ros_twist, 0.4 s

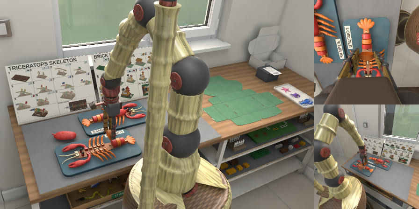R 454 -36 113, 1 -1 -100, -96 26 -1, 49. Base. Camera -407 604 1000, 56 -61 -56, -69 -72 9

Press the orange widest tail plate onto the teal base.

twist: {linear: {x: -0.002, y: 0.010, z: -0.083}, angular: {x: 0.00, y: 0.00, z: 0.00}}
gripper: {position: 0.039}
cmd_vel: {linear: {x: 0.000, y: 0.000}, angular: {z: 0.000}}
